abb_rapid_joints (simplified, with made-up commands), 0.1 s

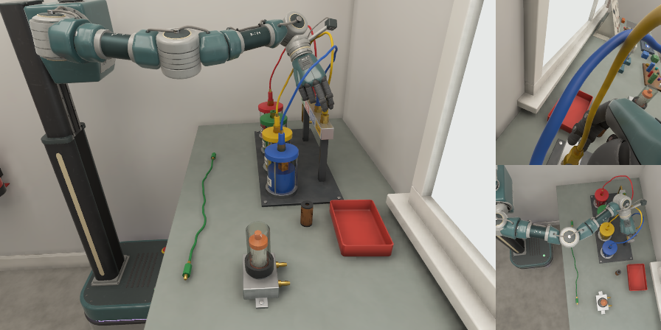R joints 83 20 -77 53 37 -97 125, 753 -214 1043, 35 1 -94, 0 -100 -1, 21, tips 15 29 124, 24 64 125, 6 65 125, -10 40 66, -22 39 58. Torso joints 743. Base. Camera 539 -1080 1356, 0 87 -49, 100 -2 -5
MoveAbsJ [82.8,19.6,-77.2,52.6,37.0,-97.5,124.8], v10, fine, tool0;
g_MoveTo 20.6;
Set_thumb [15.2,28.9,124.1];
Set_index [23.9,64.3,124.9];
Set_middle [6.3,64.7,125.4];
Set_ring [-9.9,40.5,65.7];
Set_little [-21.6,39.4,58.3];
Set_torso [742.6];
Set_base [0.0,0.0,0.0];

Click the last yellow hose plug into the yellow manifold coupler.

MoveAbsJ [82.8,19.6,-77.2,52.6,37.0,-97.6,124.7], v10, fine, tool0;
g_MoveTo 20.7;
Set_thumb [15.1,29.0,124.1];
Set_index [24.0,64.4,124.9];
Set_middle [6.2,64.4,125.4];
Set_ring [-9.9,40.0,65.3];
Set_little [-21.5,39.5,58.2];
